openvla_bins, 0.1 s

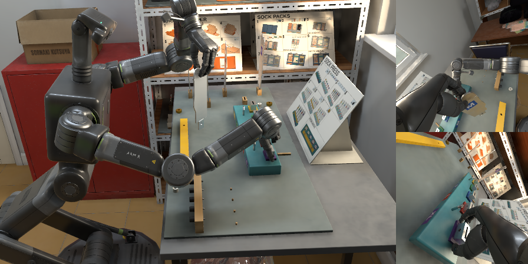R 249 71 1384, 33 79 52, -6 -53 84, 49, tips 15 13 124, 23 78 125, 6 75 125, -10 43 56, -22 42 50. L 8 -196 1302, -7 91 41, -76 -32 57, 0, tips 15 -39 124, 23 -54 125, 7 -53 125, -10 -40 58, -21 -39 54. Base. Camera 807, -4 -87 -48

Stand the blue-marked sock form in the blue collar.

128 128 128 128 128 128 125 128 124 128 128 131 128 128 130 128 128 128 128 128 128 128 131 127 129 128 126 127 1 128 128 128 128 128 128 128 128 128 128 128 128 128 128 128 128 128 128
